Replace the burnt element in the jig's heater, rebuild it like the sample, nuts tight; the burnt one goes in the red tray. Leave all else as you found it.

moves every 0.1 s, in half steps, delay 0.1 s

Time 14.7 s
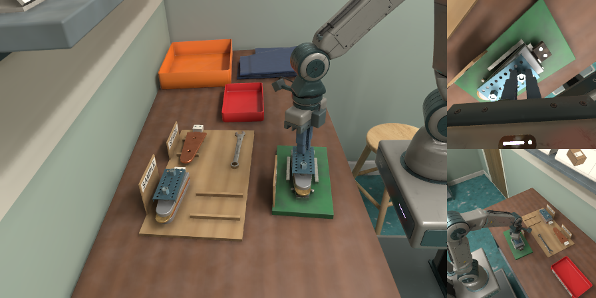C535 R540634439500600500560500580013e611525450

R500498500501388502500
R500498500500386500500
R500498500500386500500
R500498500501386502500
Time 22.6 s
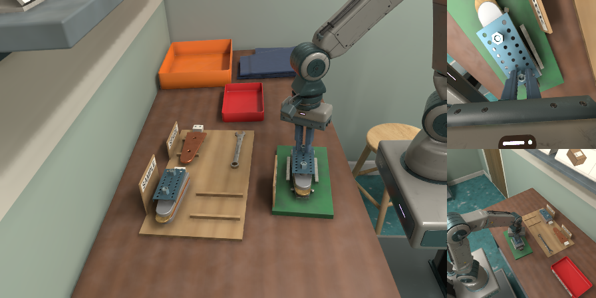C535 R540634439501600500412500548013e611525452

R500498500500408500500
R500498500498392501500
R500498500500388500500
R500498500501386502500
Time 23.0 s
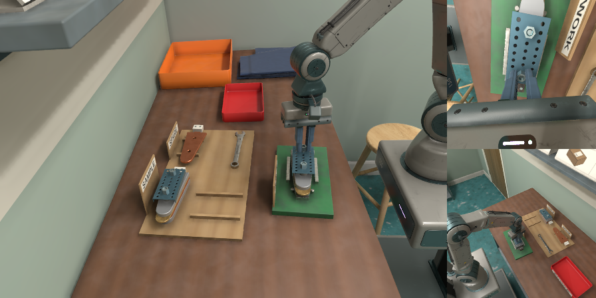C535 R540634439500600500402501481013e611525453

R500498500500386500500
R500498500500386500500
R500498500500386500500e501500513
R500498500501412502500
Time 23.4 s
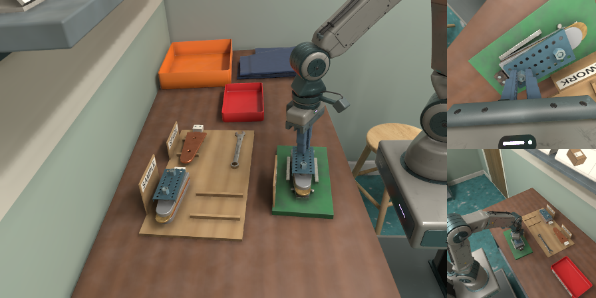C535 R540634439500600500448500414013e611525454

R500498500500456500500
hold
hold
hold
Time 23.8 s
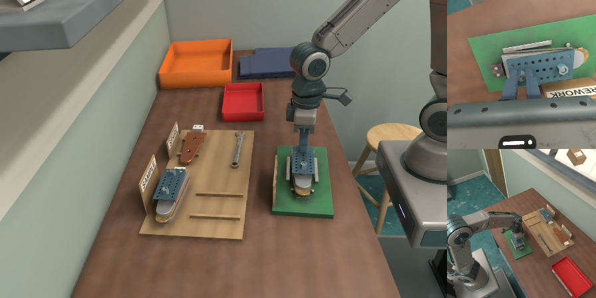C535 R540634439501600500476500403013e610526456

hold
hold
R502496499
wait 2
R500496500500500500510
R500496500500500500508
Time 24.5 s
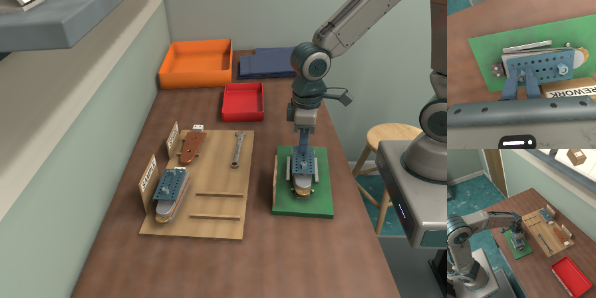C535 R540634439500600500476500403013e611525455

hold
hold
R501502502500508500500
R501502502498546501500
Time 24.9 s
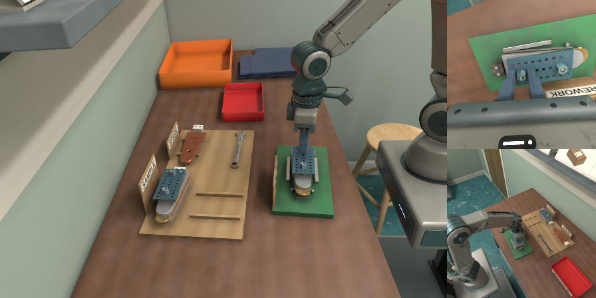C535 R540633439500600500476500403021e611525455

R500500500498588501500
R500500500500610500500
R500500500499614498500
R500500500499614498500
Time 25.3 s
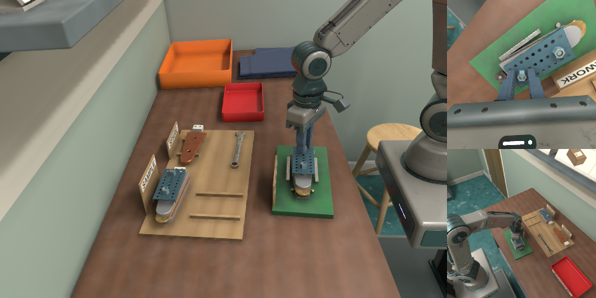C535 R540634439500600500429500429021e611525454

R500498500500612500500
R500500500500612500500
R500500500500614500500
R500500500500614500500
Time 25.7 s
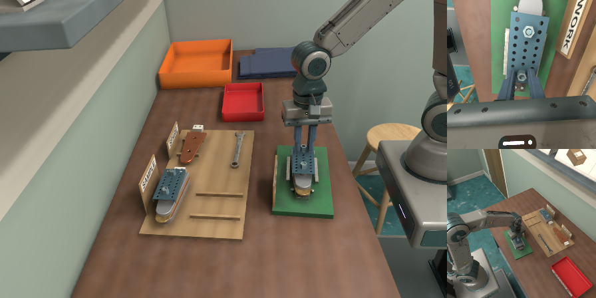C535 R540633439500600500400500504021e612525452

R500500500500614500500
R500500500500614500500
R500500500498614501500
R500500500498614501500
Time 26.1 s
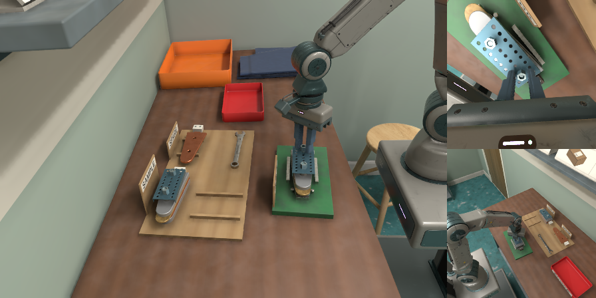C535 R540634439500600500437500577021e612525451

R500500500499614498500
R500500500499612498500
R500500500500612500500
R500500500500614500500
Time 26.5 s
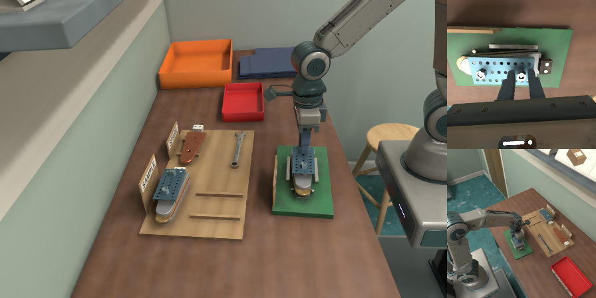C535 R540634439500600500515500599021e612525450

R500500500498614501500
R500500500498614501500
R500498500500614500500
R500500500500614500500
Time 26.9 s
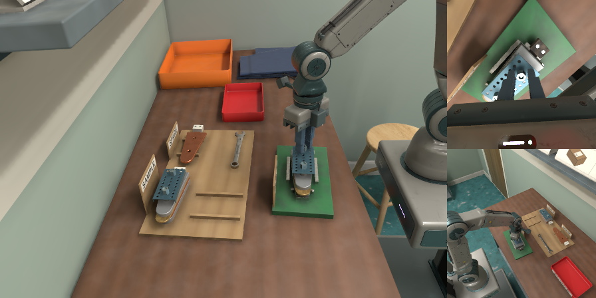C535 R540634439500600500583500555021e612525449

R500500500500614500500
R500500500498612501500
R498500501498610501500
R501500502500592500500
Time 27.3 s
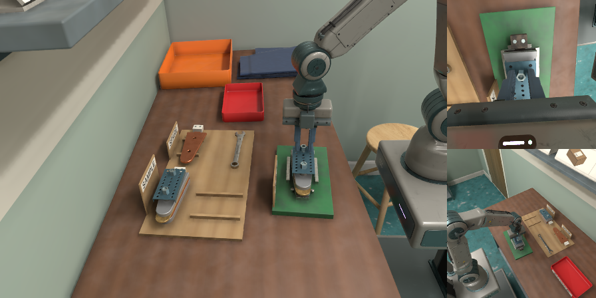C535 R540634439500600500597500475021e612525449

R500498500500566500500
R500500500500536500500
R500500500
hold
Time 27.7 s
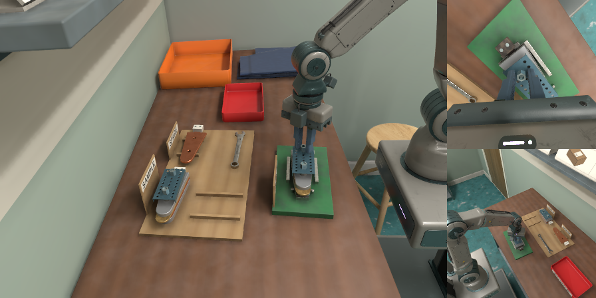C535 R540633439500600500572500431021e612525448

R500500500500500500486
hold
hold
hold
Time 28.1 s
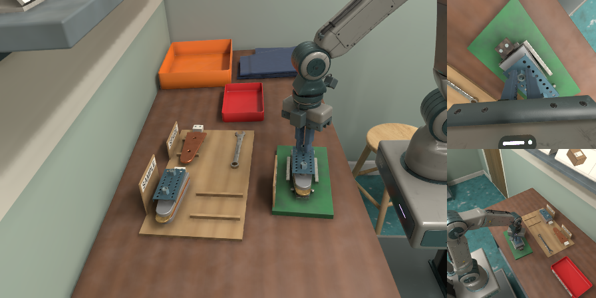C535 R540634439500600500572500430013e612525448

R500500500500492500500
R500500500500452500500
R500500500500412500500
R500500500500392500500e500500509
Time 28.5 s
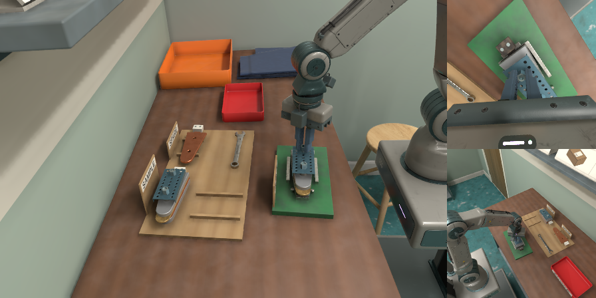C535 R540634439500600500581500441013e612525448

R500498500500386500500
R500498500500386500500
R502498499500386500500
R502498499500386500500
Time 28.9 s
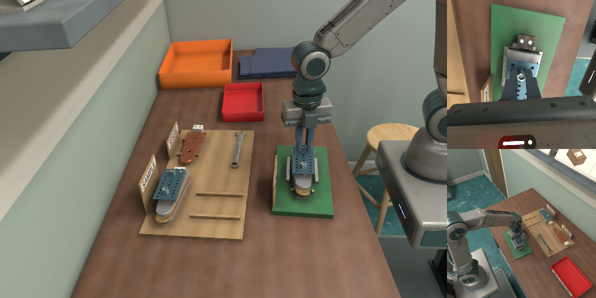C535 R540633439500600500598500518013e612525450

R502498499501386502500
R502500499501386502500
R500500500502386499500
R500500500502388499500
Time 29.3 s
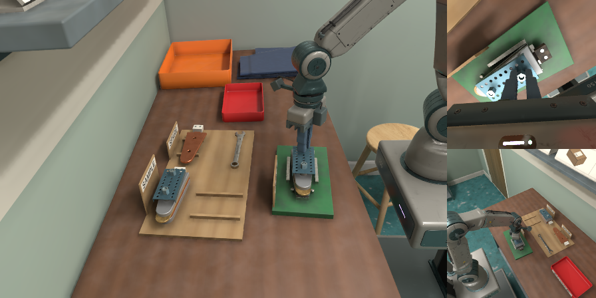C535 R540633439499600500552500585013e612525450

R500500500500388500500
R502498499501386502500
R500500500500386500500
R501500502500386500500
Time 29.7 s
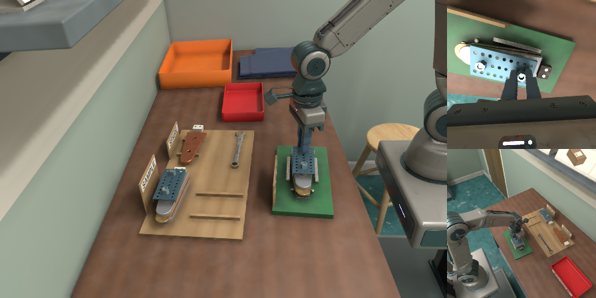C535 R540633439500600500462500592013e612525451

R501500502500390500500
R503498501501408502500
R502498499501424502500e501500508
R500498500500416500500
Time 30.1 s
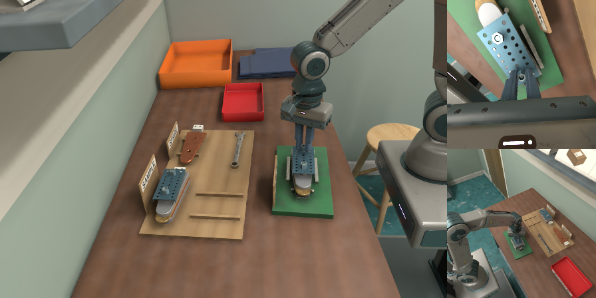C535 R540633439500600500413500549013e612525451

R500498500500398500500
R500498500500388500500
R500496500498388501500
R500496500500388500500
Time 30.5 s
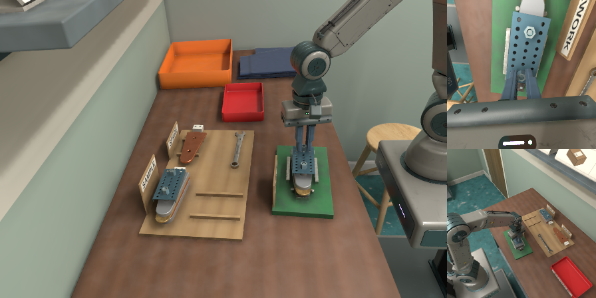C535 R540633439500600500402500480013e611525453

R500496500501386502500
R500494500498386501500
R500494500500394500500
R500494500500432500500
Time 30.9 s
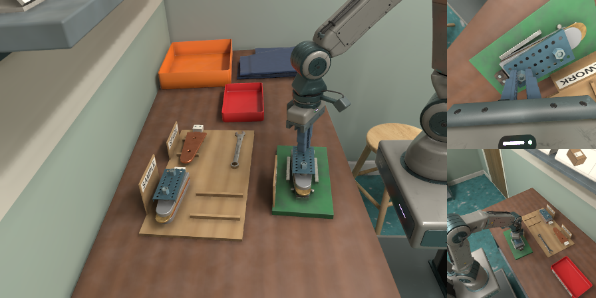C535 R540633439500600500448500414013e611525454

hold
R500496500498496501500
hold
hold
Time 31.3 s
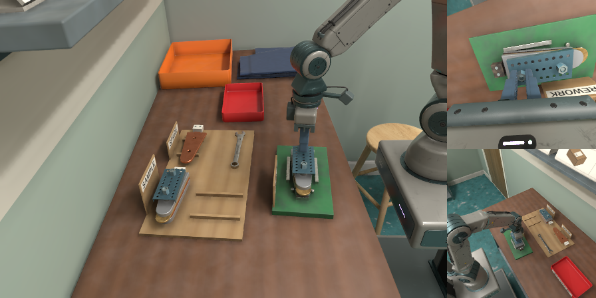C535 R540633439500600501476501403013e611525455

R500498500498500501510
R500500500498508501508
R502500499500548500500
R502500499500590500500
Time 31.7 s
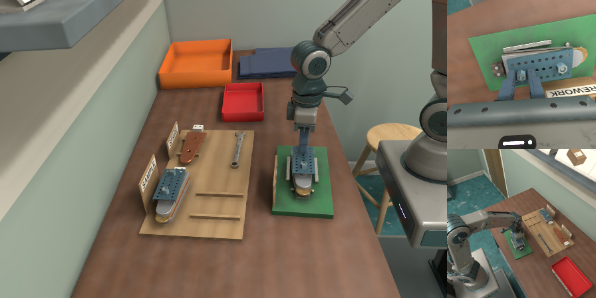C535 R540633439500600500474500403021e611525455

R500500500500610500500
R500500500498612501500
R500500500497612499500
R500500500499614498500
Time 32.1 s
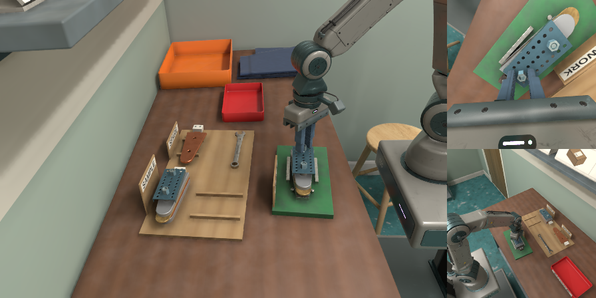C535 R540633439500600500417500445021e612525453

R500500500500614500500
R500500500500614500500
R500500500500614500500
R498500501499614498500
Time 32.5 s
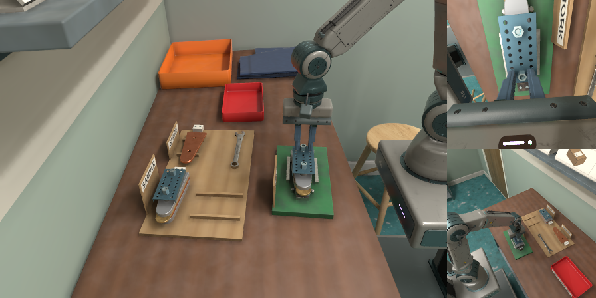C535 R540633439500600500403500525021e612525452

R500500500500612500500
R502500499500612500500
R500500500500614500500
R499500503498614501500
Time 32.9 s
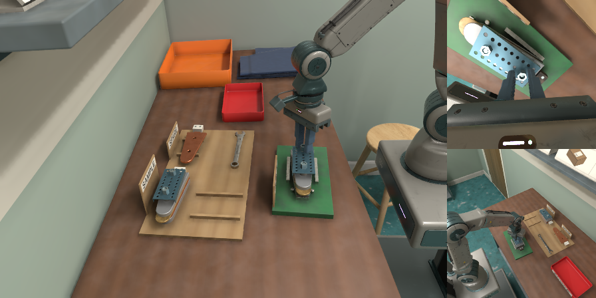C535 R540633439500600500453500588021e612525451

R500500500498614501500
R502500499500614500500
R500500500499614498500
R500500500498614501500
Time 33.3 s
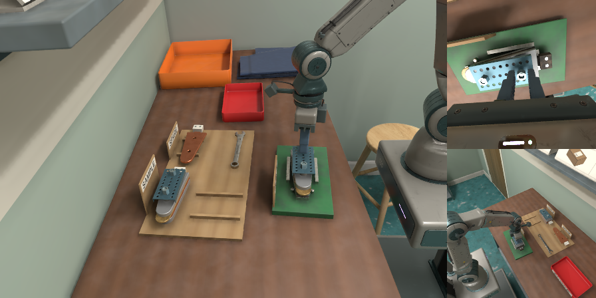C535 R540633439500600500535500594021e612525450

R500500500498614501500
R500500500500612500500
R500500500500612500500
R500500500500614500500
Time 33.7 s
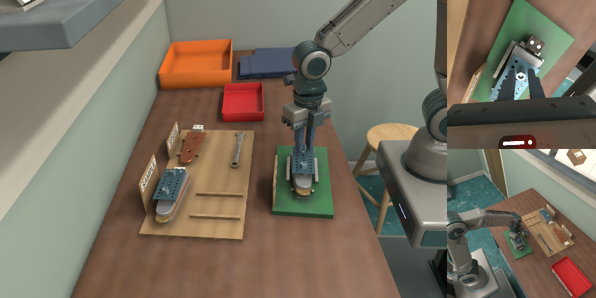C535 R540633439500600500593500537021e612525449

R500498500500614500500
R498498501498610501500
R500500500498592501500
R502500499500566500500
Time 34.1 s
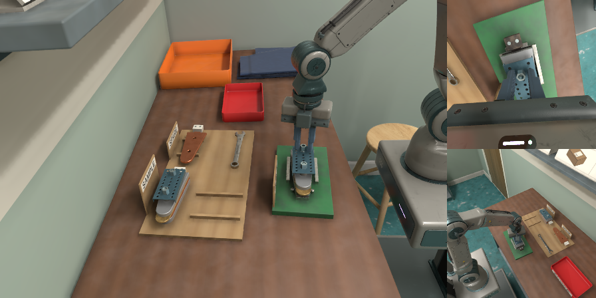C535 R540633439500600500590500457021e612525448

R500500500500536500500
hold
R500500500500502500500
R500500500500500500486
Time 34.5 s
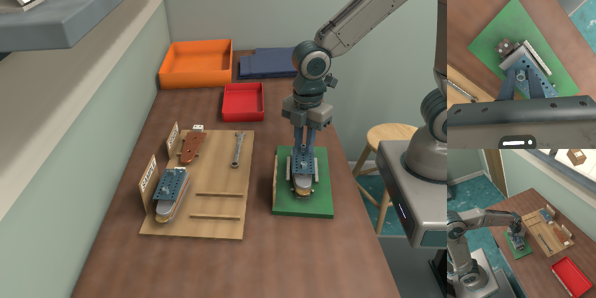C535 R540633439500600500572500431021e612525448

hold
hold
hold
R500500500500492500500
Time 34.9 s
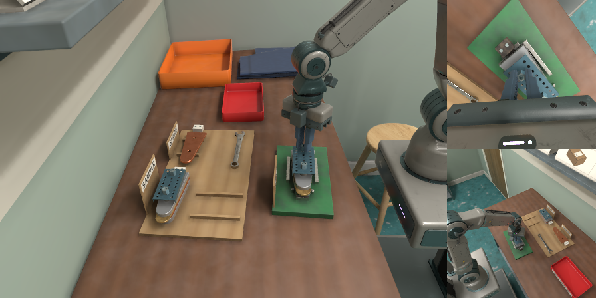C535 R540633439500600500572500431013e612525448

R500500500500454500500
R500500500500412500500
R500500500500390500500e500500509
R500500500500386500500
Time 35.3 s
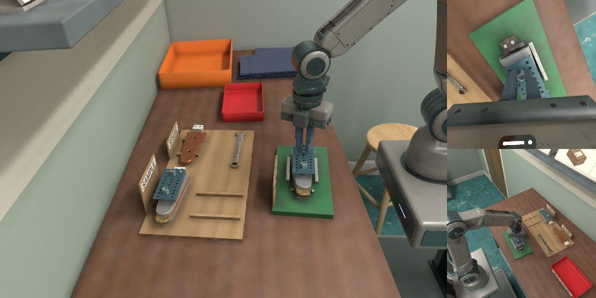C535 R540633439500600500591500458013e612525448

R500500500500386500500
R500500500501386502500
R500500500501386502500
R500500500501386502500
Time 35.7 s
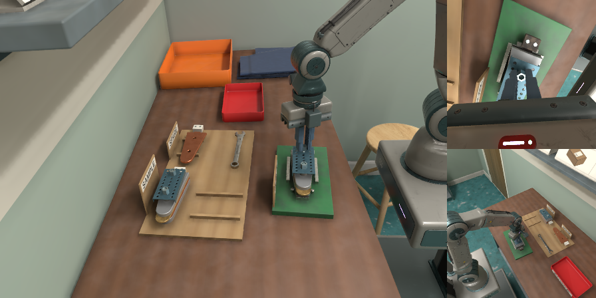C535 R540633439500600500588500548013e612525450

R500500500500388500500
R500500500500388500500
R500500500501386502500
R500498500501386502500
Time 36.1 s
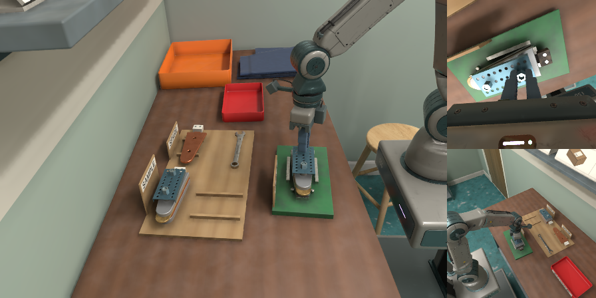C535 R540633439501600500533500594013e612525450

R500500500501386502500
R500500500500386500500
R501498502500386500500
R500498500500390500500
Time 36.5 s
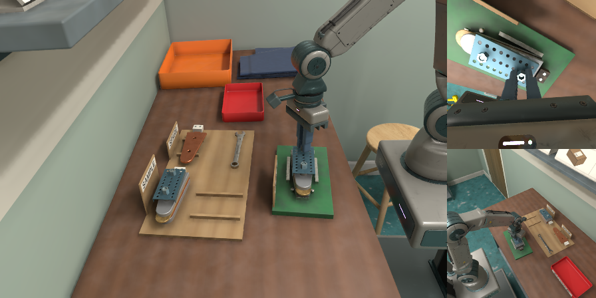C535 R540633439500600500452500588013e612525451

R500500500501410502500
R500500500501428502500
R500500500500420500500e500500509
R500498500502400499500
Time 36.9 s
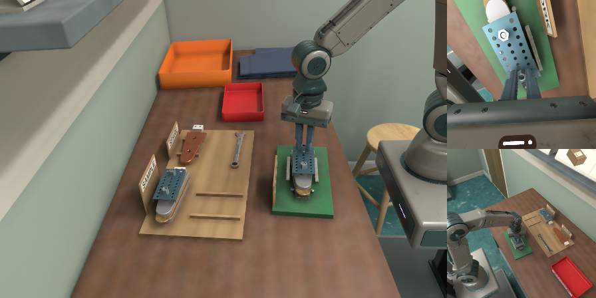C535 R540633439500600500407500538013e612525451

R500498500502390499500
R502498499500388500500
R501498502500386500500
R500498500500386500500
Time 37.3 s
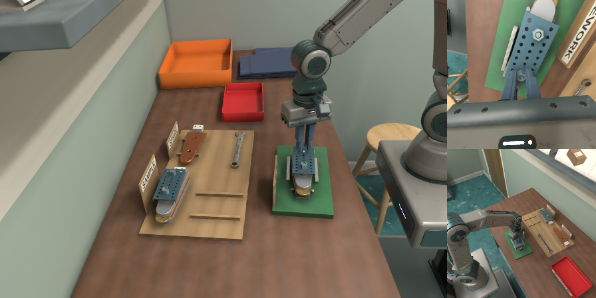C535 R540633439500600500412500453013e612525453

R500498500500386500500
R500498500500394500500
R500498500500434500500
R500498500500476500500
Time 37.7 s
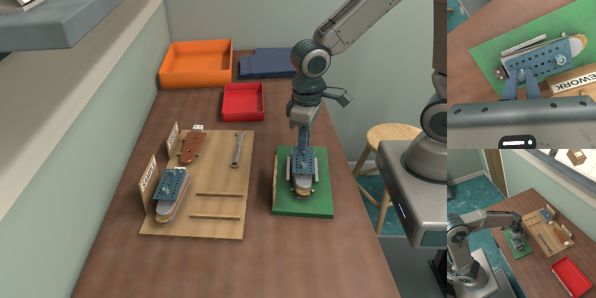C535 R540632439501600500464500407013e612525453

hold
hold
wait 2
R500502500
hold
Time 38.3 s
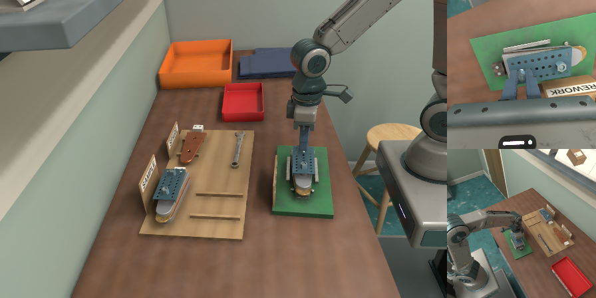C535 R540632439501600500474500403013e612525453

hold
hold
R500496500
R500492500
R500492500
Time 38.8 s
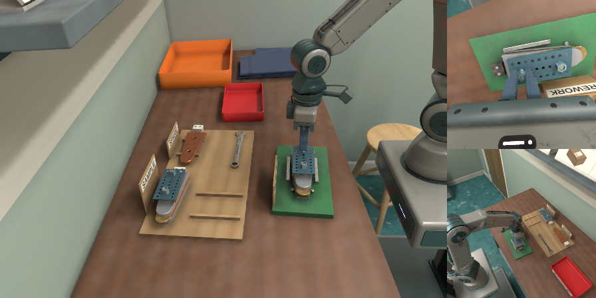C535 R540632439501600500474500403013e612525453

hold
hold
hold
R500496500
R499492503500504500500
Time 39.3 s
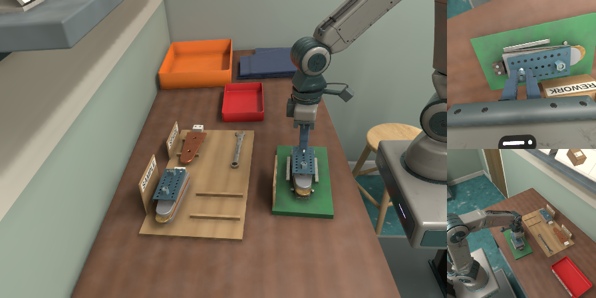C535 R540631439501600500474500403013e613525453

R495486513500532500500
R492484526500564500500
R484488538500584500500
R480494548500592500500
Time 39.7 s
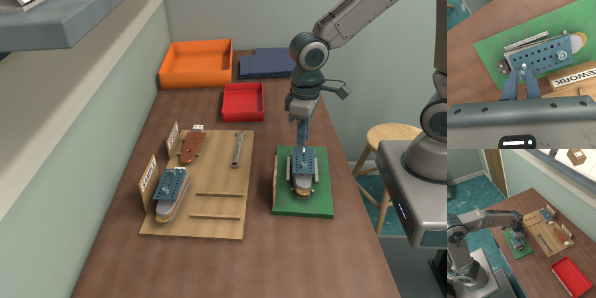C535 R539629442500600500452500412013e614525452

R479498556500596500500
R480500557500598500500
R480506553500598500500e482506523
R482512548500596500500e480506524
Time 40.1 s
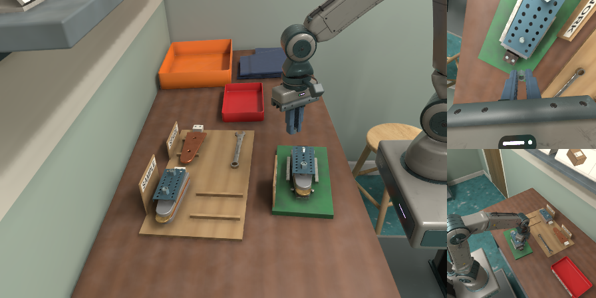C535 R535628453500600500407500464013e611525455

R487524534500596500500
R492538521500596500500
R495550509500596500500
R499556503500596500500
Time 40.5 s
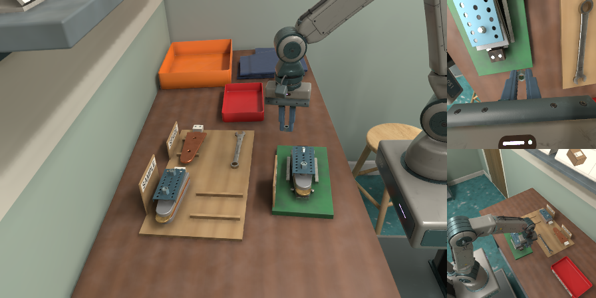C535 R532633460500600500406500533013e606527460

R500554500500588500500
R500546500500572500500
R500536500500542500500
R502528499500516500500
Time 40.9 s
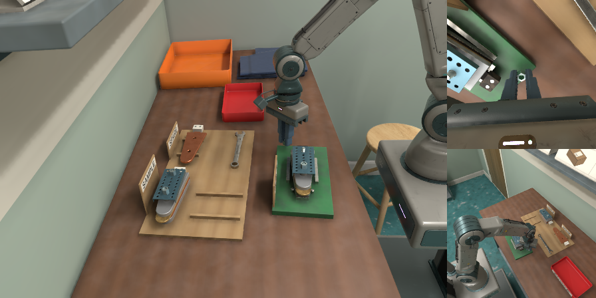C535 R532644461500600500444500583013e600529461

R502516499
R500506500500500500510
R500506500500500500509
hold
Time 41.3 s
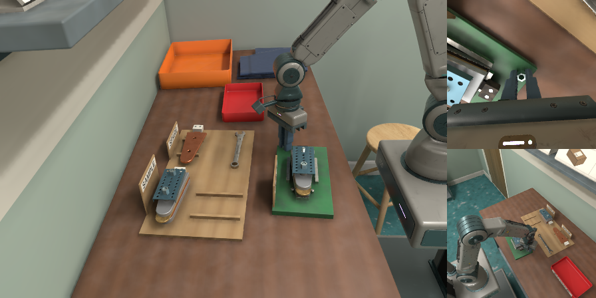C535 R532647461500600500450500587015e597530462

hold
hold
hold
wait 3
R501484502
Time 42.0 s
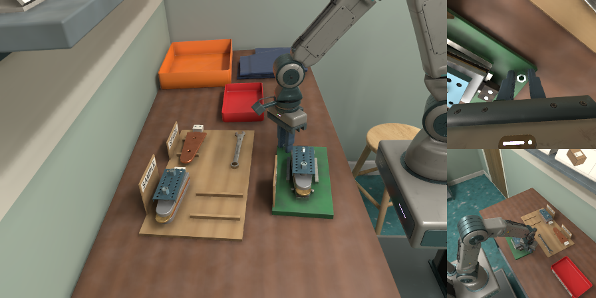C535 R532648461500600500450500587022e597530462

R501466502500506500500
R500448500500538500500
R499438498500574500503
R500434496500594500500
